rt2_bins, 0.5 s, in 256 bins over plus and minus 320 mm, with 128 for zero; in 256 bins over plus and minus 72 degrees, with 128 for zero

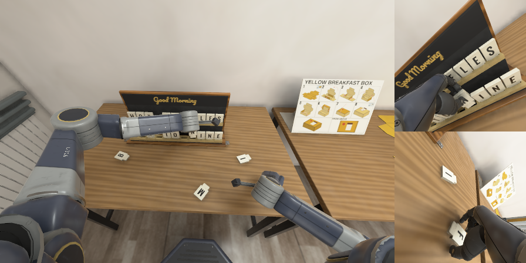R 360 -287 815, -13 -35 -93, 94 -35 0, 39, tips 15 10 124, 15 84 126, 6 44 74, -10 40 66, -22 39 59. L 606 48 903, 13 2 -99, -99 -10 -13, 4, tips 15 -51 121, 21 -70 125, 4 -70 126, -10 -40 67, -21 -39 59. Base. Camera 114 3 1418, 69 3 -72, 4 -100 0

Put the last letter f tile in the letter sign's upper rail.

0 128 128 128 128 128 128 233 128 135 127 128 121 127 128 128 127 128 128 127 128 128 127 128 128 127 129 124 124 255 128 128 128 128 128 128 128 128 128 128 128 128 128 128 128 128 128 128
